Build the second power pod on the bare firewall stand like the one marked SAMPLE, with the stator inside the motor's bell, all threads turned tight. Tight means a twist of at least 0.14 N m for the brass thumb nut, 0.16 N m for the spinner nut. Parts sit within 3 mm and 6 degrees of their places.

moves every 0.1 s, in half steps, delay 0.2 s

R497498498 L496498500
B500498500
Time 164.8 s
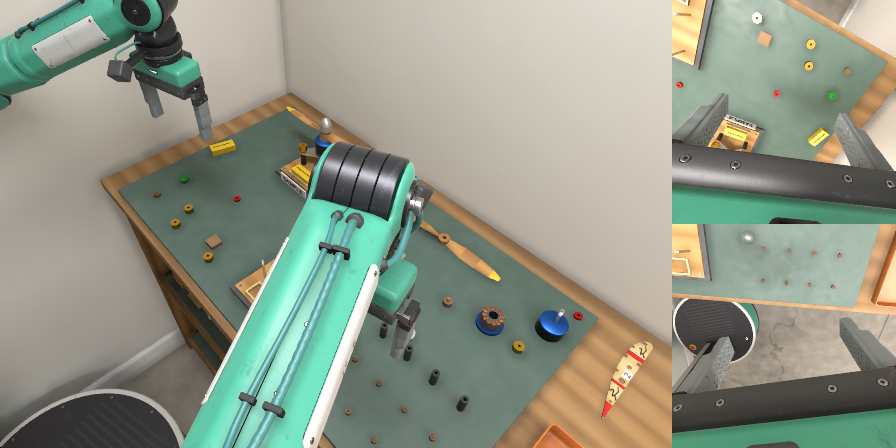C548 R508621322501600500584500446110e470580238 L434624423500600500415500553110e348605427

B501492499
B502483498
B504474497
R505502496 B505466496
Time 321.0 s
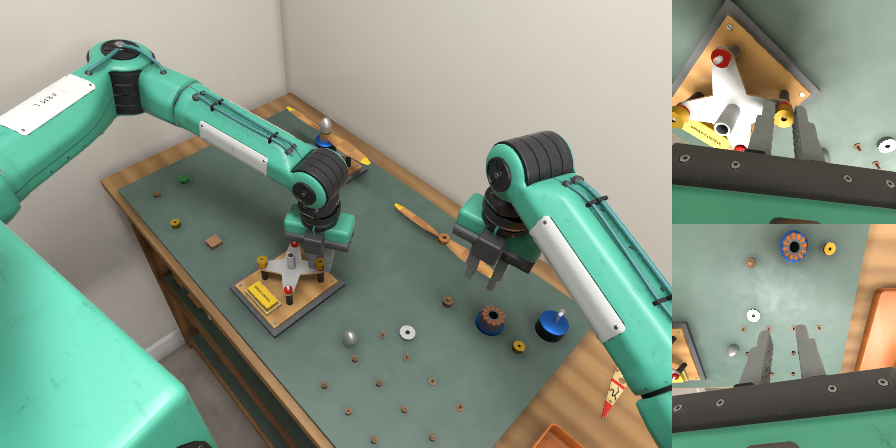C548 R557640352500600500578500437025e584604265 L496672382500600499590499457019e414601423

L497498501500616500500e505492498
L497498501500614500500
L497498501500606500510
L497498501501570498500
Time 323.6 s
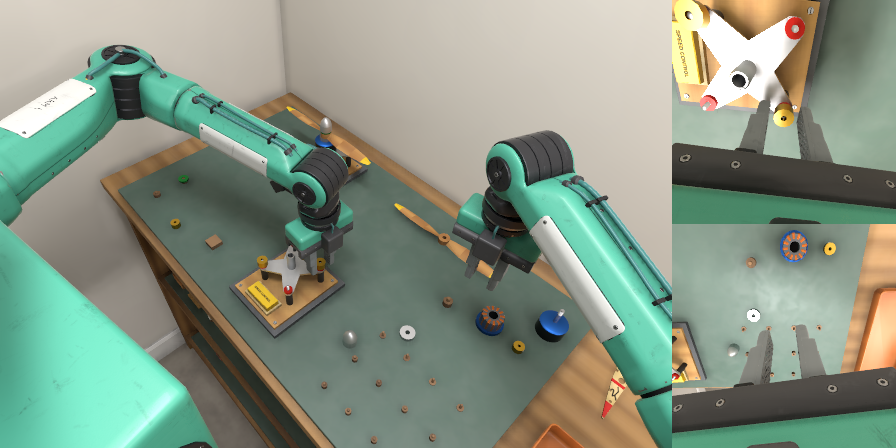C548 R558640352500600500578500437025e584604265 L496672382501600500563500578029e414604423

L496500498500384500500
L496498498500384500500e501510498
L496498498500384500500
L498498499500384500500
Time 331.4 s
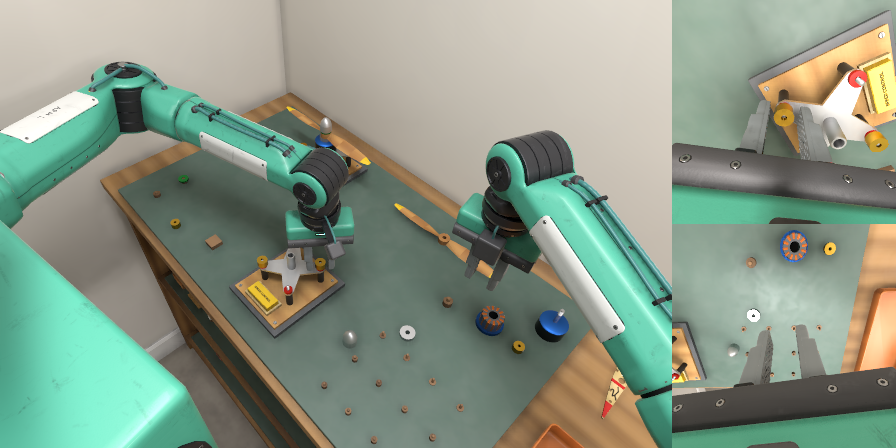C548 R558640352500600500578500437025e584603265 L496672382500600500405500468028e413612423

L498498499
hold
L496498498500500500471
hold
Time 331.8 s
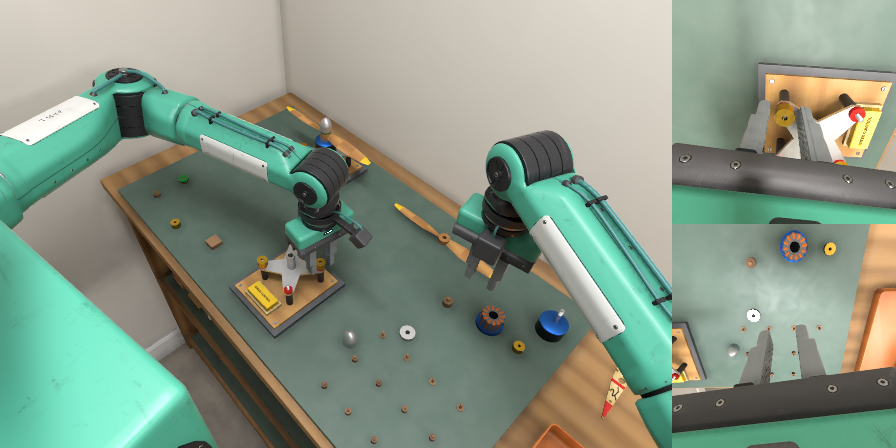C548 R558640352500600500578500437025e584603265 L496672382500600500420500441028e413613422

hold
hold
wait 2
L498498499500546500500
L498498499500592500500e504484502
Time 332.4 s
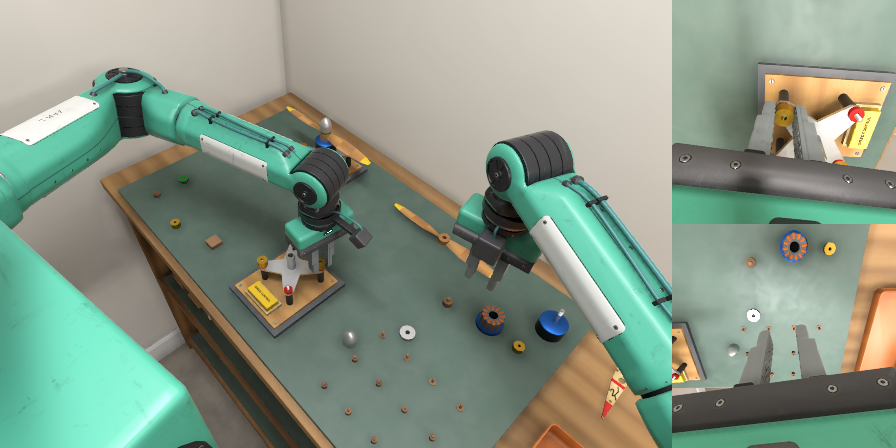C548 R558640352500600500578500437025e584603265 L496672382500600500420500440019e413613422

L498498499500614500500
L498498499500614500500
L498498499500614500500e501484503
L498498499500616500500
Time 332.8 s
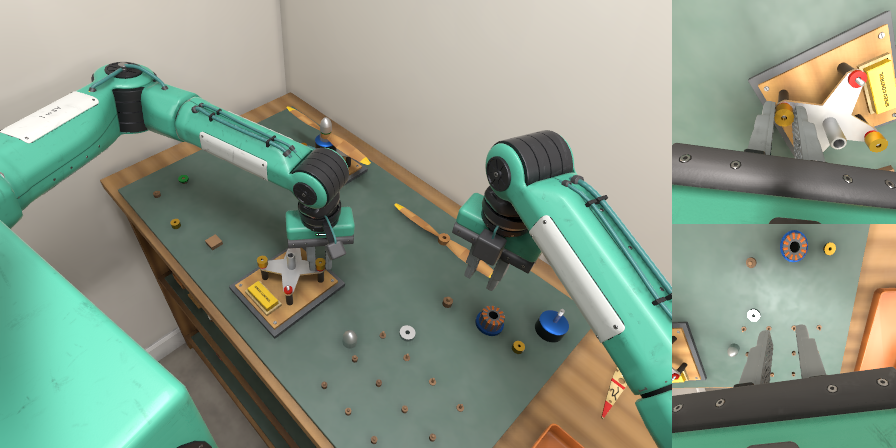C548 R558640352500600500578500437025e584603265 L496672382500600500400500508019e413610423

L498498499500616500500
L498498499500616500500
L497498501500616500500e502486501
L497498501500616500500
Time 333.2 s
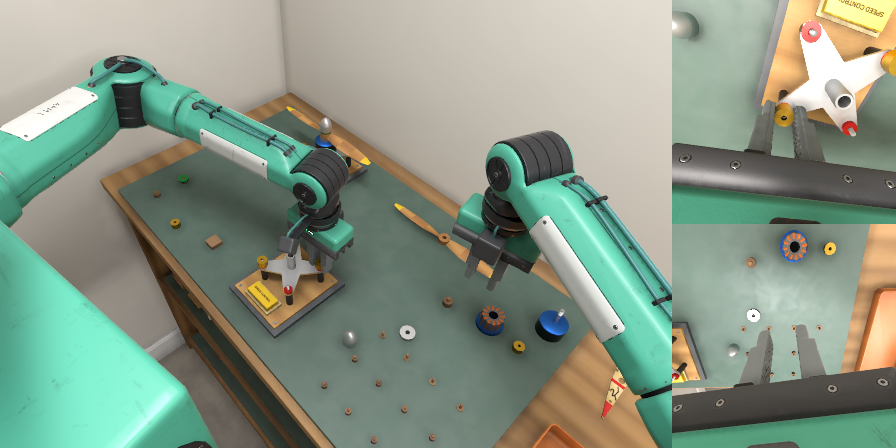C548 R558640352500600500578500437025e584603265 L496672382500600500439500579019e414608423

L497498501500614500500
L497498501500614500500e502490501
L497498501500616500500
L497498501500616500500
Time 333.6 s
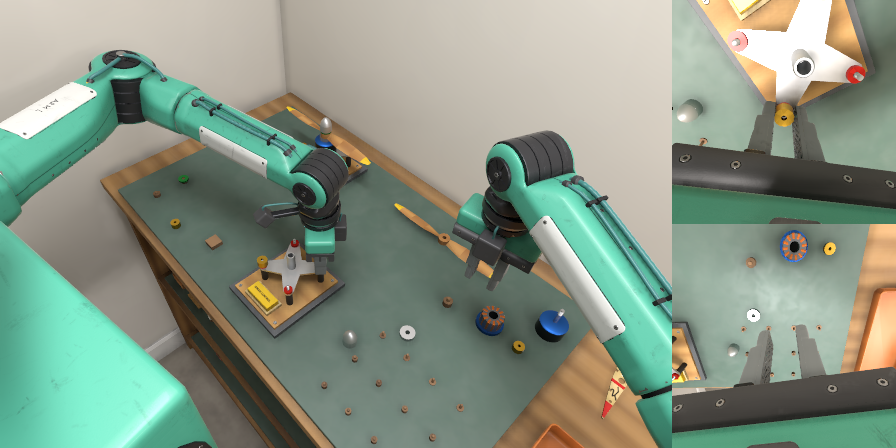C548 R558640352500600500578500437025e584603265 L496672382501600500516500599019e414605423

L497498501500616500500e505490498
L497498501500616500500
L497498501500614500500
L497498501500614500500e502490501
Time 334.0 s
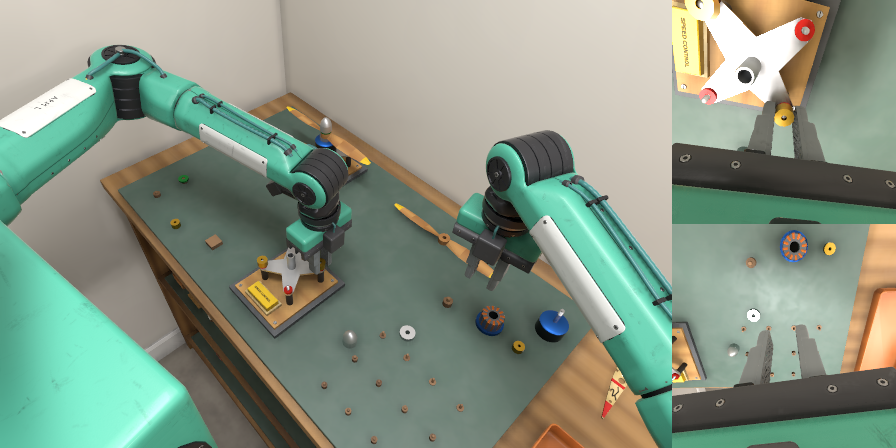C548 R558640352500600500578500437025e584603265 L496672382501600500584500555019e414603423

L497498501500616500500
L497498501500616500500
L497498501500616500500e505492498
L497498501500616500500
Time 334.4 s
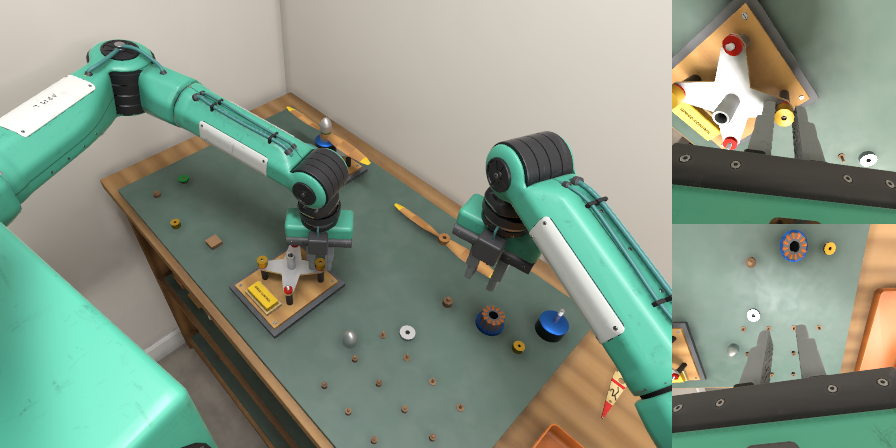C548 R558640352500600500578500437025e584604265 L496672382500600500597499476019e414602423

L497498501500614500500
L497498501500614500500e505494498
L497498501500616500500
L497498501500608500510
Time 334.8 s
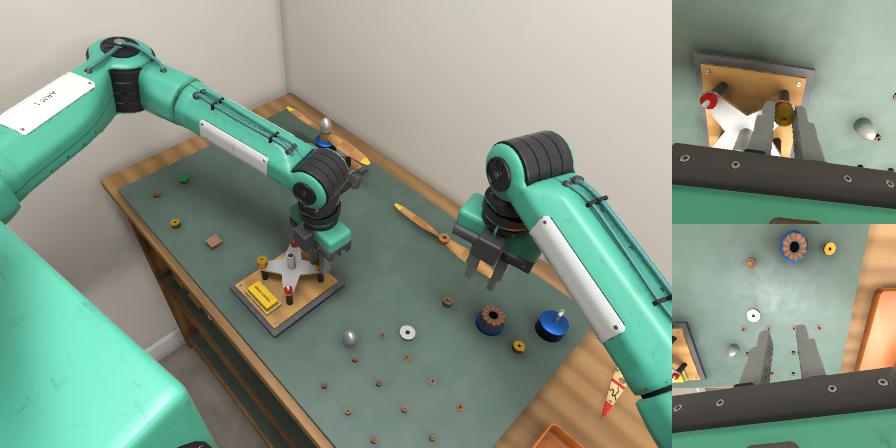C548 R558640352500600500578500437025e584603265 L496672382500600500548500412019e415600423

L497498501500570500500
hold
hold
hold
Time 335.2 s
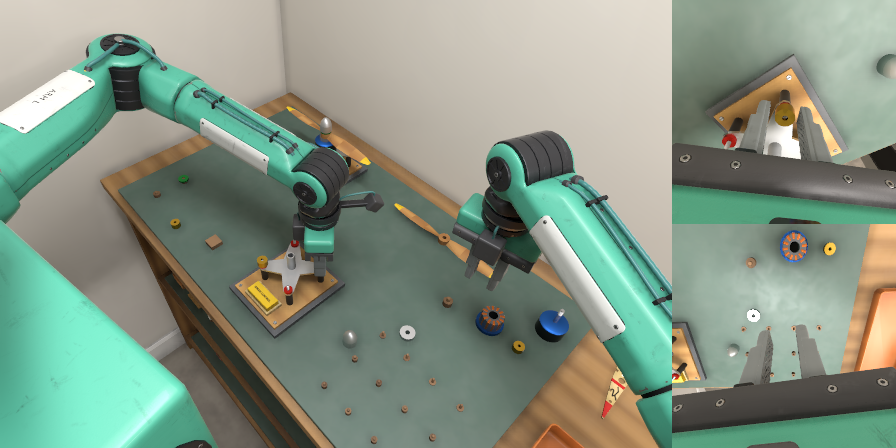C548 R558640352500600500578500437025e584603265 L496672382500600500498500400029e415599423

hold
L498498499501454498500e503500499
L498498499501408498500
L498498499500386500500e500506500
L498498499500386500500
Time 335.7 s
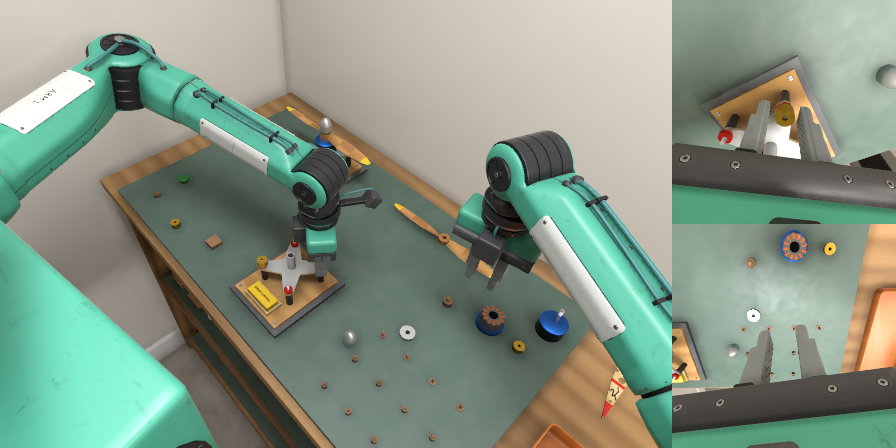C548 R558640352500600500578500437025e584603265 L496672382501600500529500404029e415599423

L496500498500386500500
L496500498500384500500e500506500
L498498499500384500500
L498496499500384500500
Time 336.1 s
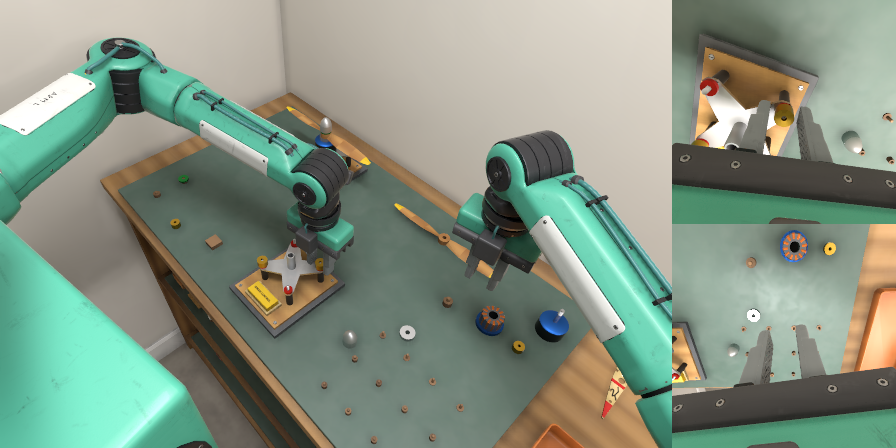C548 R558640352500600500578500437025e584603265 L496672382500600500590500456029e414601423

L498498499500386500500
L497498501500386500500e500506500
L496500498500384500500
L496498498500384500500
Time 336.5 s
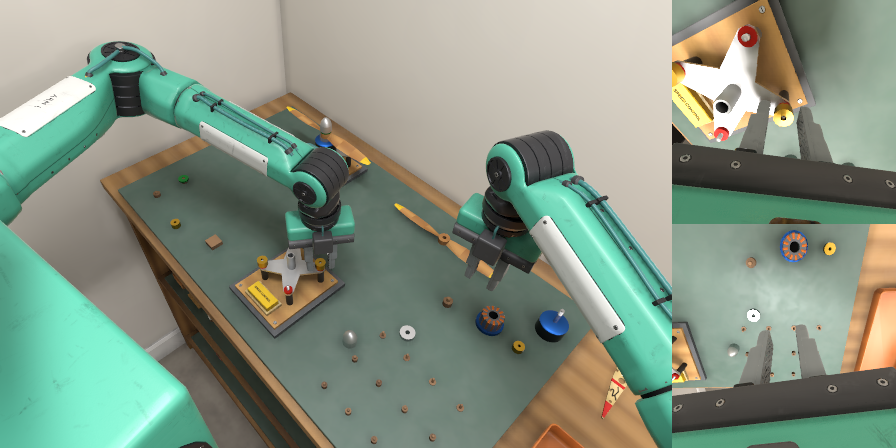C548 R557640352500600500578500437025e584604265 L496672382500600500593500536029e414602423

L498498499500386500500
L498498499500386500500e504508497
L498498499502384501500
L498498499500384500500
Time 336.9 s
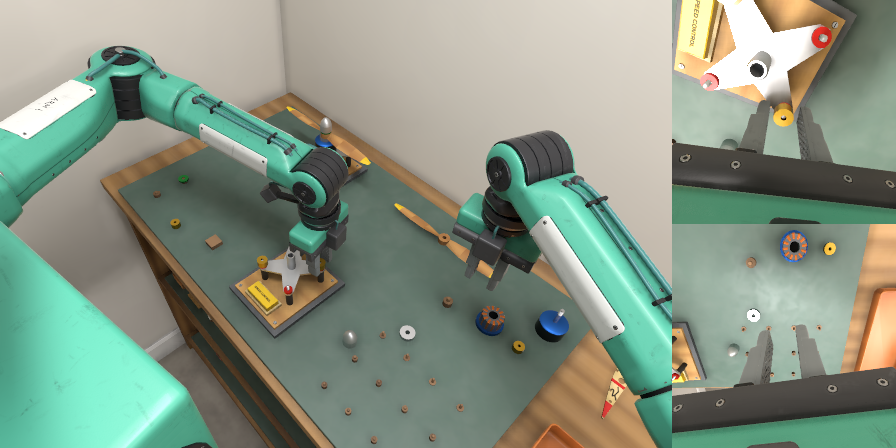C548 R558640352500600500578500437025e584603265 L496672382500600500537500593029e414604423

L496500498500384500500
L497498501500384500500e498514499
L498498499500386500500
L498498499501386498500e501512498
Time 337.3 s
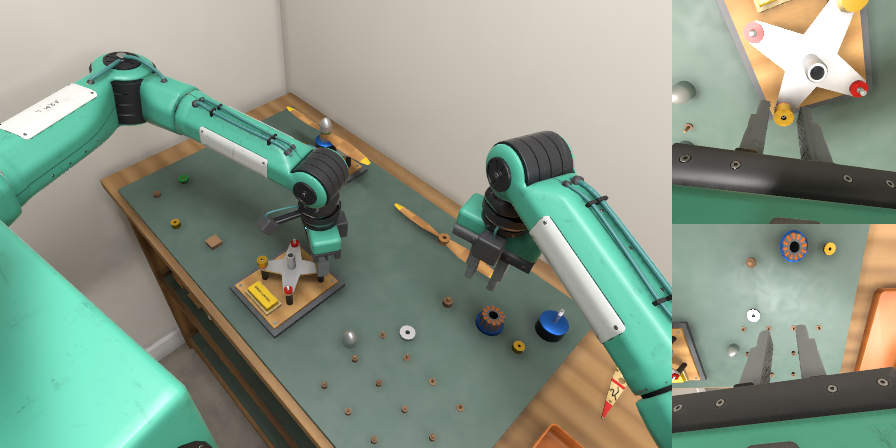C548 R558640352500600500578500437025e584603265 L496672382500600500456500590029e414607423

L496500498501384498500
L496498498500384500500e501512498
L496498498500384500500
L498498499500386500500e501510498
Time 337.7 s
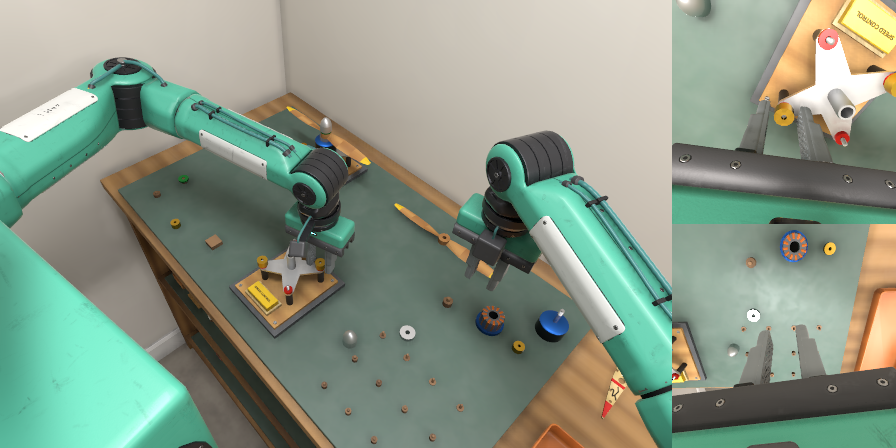C548 R558640352500600500578500437025e584603265 L496672382500600500404500529029e413610423

L498500499500386500500
L498498499500392500500
L498498499501430498500
L498498499501472498500
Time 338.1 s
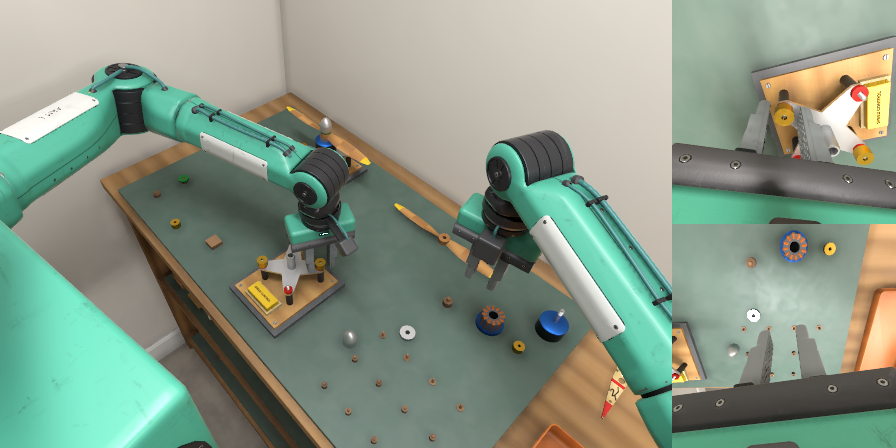C548 R558640352500600500578500437025e584603265 L496672382500600500413500451029e413612422

hold
L496500498500500500471
hold
L498498499
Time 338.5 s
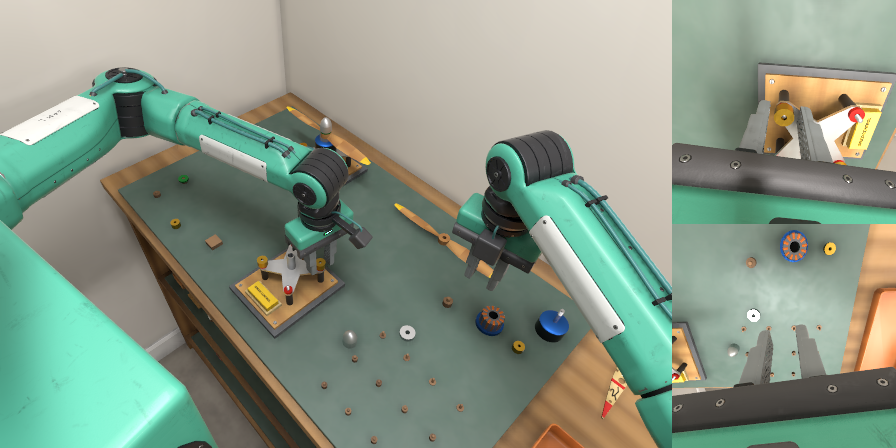C548 R558640352500600500578500437025e584603265 L496672382500600500420500440019e413613422

hold
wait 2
L498498499500546500500e502492501
L498498499500590500500
L497498501500610500500e504482502
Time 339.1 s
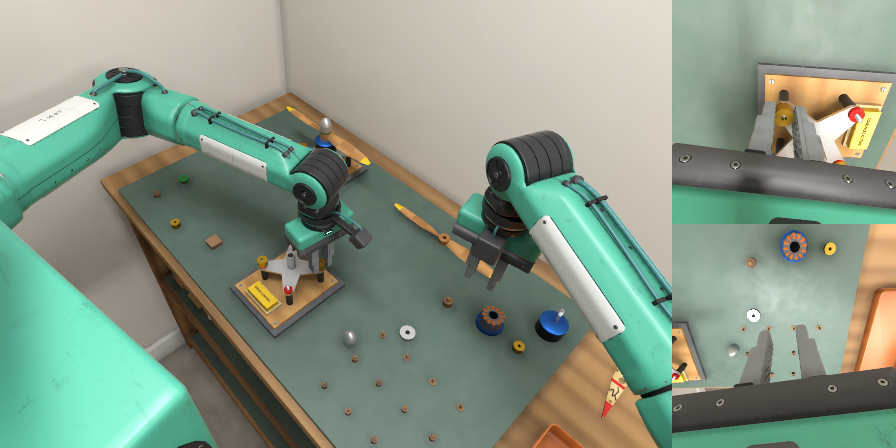C548 R558640352500600500578500437025e584603265 L496672382500600500414500450018e413613422

L497498501500612500500
L497498501500612500500
L497498501500612500500e504488500
L497498501500612500500
